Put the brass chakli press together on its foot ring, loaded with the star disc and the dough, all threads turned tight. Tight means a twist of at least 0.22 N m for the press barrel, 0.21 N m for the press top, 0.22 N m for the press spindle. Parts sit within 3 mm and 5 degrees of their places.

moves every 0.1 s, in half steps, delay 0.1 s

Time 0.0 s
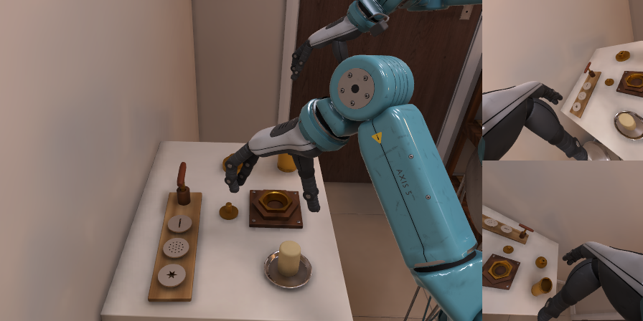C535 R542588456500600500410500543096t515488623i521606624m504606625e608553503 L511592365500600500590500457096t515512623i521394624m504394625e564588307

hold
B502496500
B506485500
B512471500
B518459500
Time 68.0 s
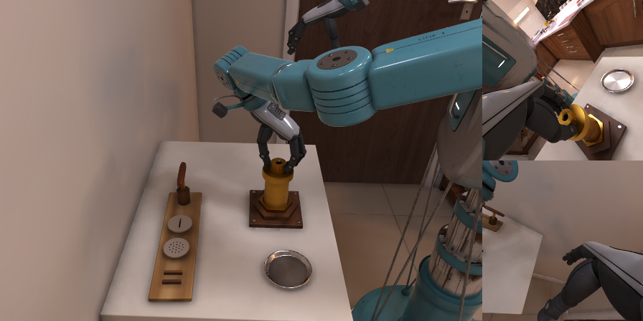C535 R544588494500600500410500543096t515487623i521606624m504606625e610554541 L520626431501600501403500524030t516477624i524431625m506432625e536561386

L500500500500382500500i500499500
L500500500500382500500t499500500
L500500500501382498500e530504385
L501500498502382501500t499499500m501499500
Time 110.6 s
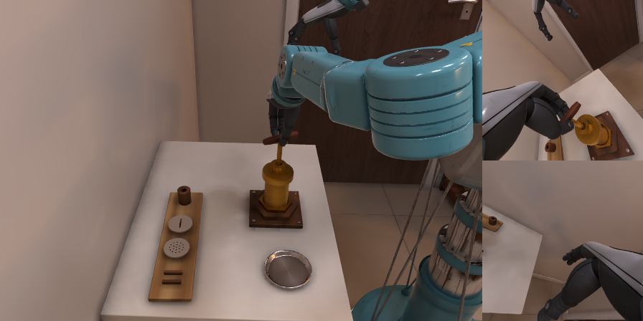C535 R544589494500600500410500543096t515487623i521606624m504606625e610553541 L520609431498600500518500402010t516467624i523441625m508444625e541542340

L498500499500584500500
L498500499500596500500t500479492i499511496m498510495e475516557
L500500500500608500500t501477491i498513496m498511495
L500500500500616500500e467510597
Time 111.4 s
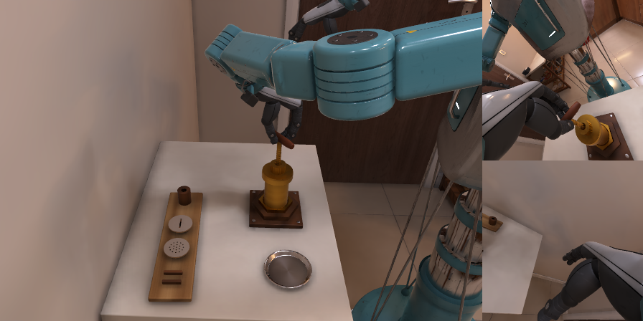C535 R544588494500600500410500543096t515487623i521606624m504606625e610553541 L520610431501600502405501470010t516467624i523441626m507443625e532547369

L497498501497568501500t500486496i499508498m499507497
L498494499499536502500t500498500i500501500m500501500
L498490499499508502500t500501500i500499500m500499500
L498480499499486502500t500501500i499499500m500499500
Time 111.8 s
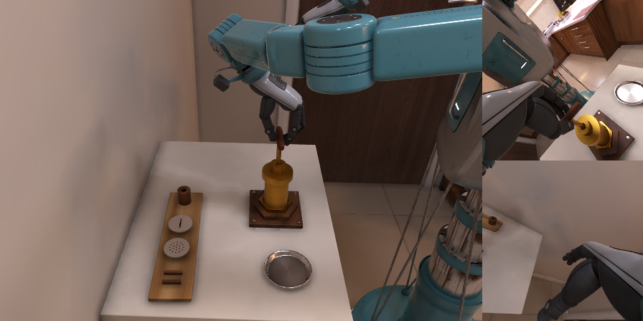C535 R544588494500600500410500543096t515487623i521606624m504606625e609554541 L520609431502600502402501520011t516468624i524440626m507443626e531546382

L498474499499464502500t500501499i499498499m500498499
L500476500499432502500t500502499i500498499m500498499e501488440
L501484498500402500500t500507500i500493500m500490500e506490412
L501490498500384500500t500505500e513492393
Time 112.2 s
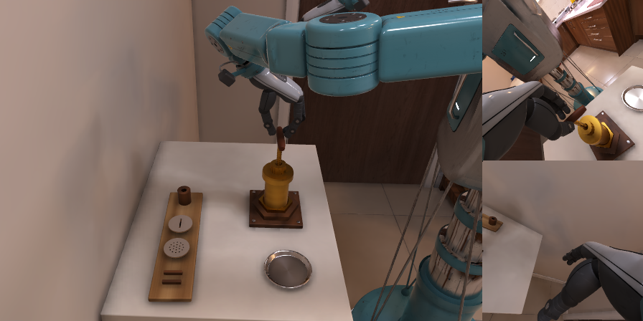C535 R544588494500600500410500543096t515487623i521606624m504606625e610553541 L520605431500600501400500494015t516470624i523438625m507441625e531544375

L501498498501378498500m499493500e526498383
L500500500501374498500m499498500
L500500500502380501500t500500501e535482402
L502500501502398501500e530472426
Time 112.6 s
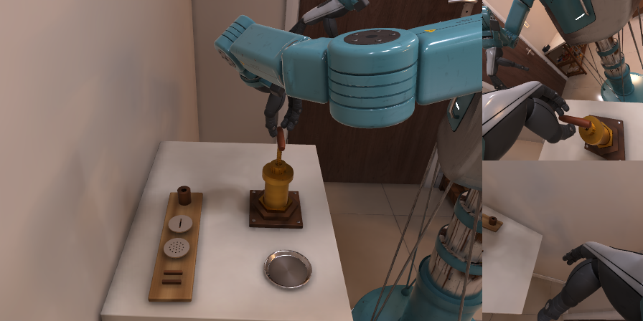C535 R544588494500600500410500543096t515487623i521606624m504606625e610553541 L519604431499600500438500421027t516474624i523432626m507432625e535543353

L502500501502414501500
L502502501503422499500
L502500501503424499500
L504500502501426498500e509504482
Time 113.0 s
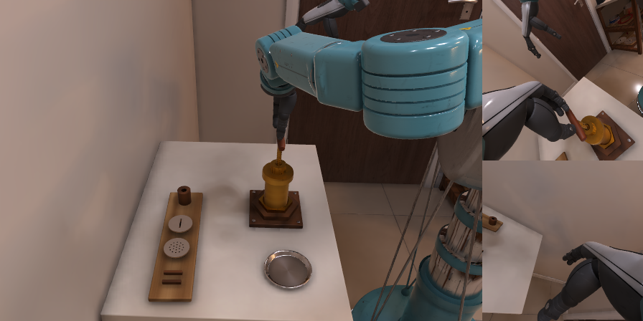C535 R544589494500600500410500543096t515487623i521606624m504606625e610553541 L519604431498600500500500400027t515474625i523432626m506432625e540538341

L502500501500426500500e509530489
L499502502500416500500e507558499
L496502500502402501500e500568522
L497508501501396503500t500494500i501506500m500505500
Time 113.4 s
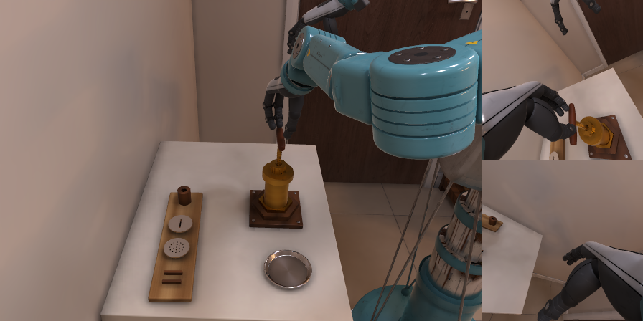C535 R544588494500600500410500543096t515487623i521606624m504606625e610553541 L520604431499600499552499415027t515474625i523432626m506432625e542543339

L497516501501402503500
L497522501499418502500t500494500i500507500m500505500
L500524500500444500500t500494500i500507500m500505500
L500520500500470500500t499495500i500507500m500505500
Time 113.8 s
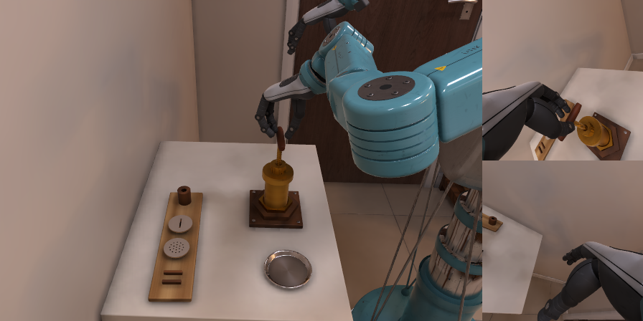C535 R544588494500600500410500543096t515487623i521606624m504606625e609553541 L520607431499600499594501466017t516469625i524438626m506436625e539554349

L501514498498488499500t500500499i500501500m500505500
Li499501499m500506500
Lt500497499i499503499m500501500
Lt500487497i499510498m500504498
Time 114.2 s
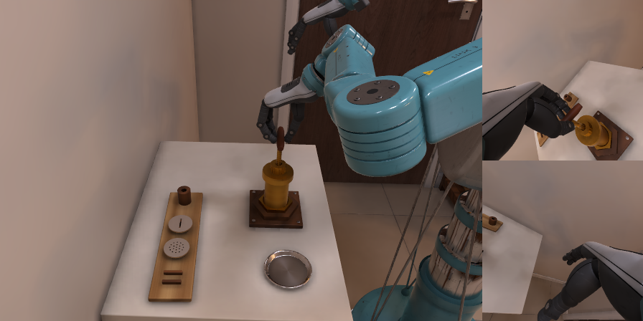C535 R544588494500600500410500543096t515487623i521606624m504606625e610553541 L519609431499600499598501480013t515469625i524439626m506441626e539557353

L502500501500504500500t501477493i498514496m499507495
L500500500500524500500t502471489i497517494m499512494
L500500500500552500500t503472489m499512494
L501502498500584500500e519464438
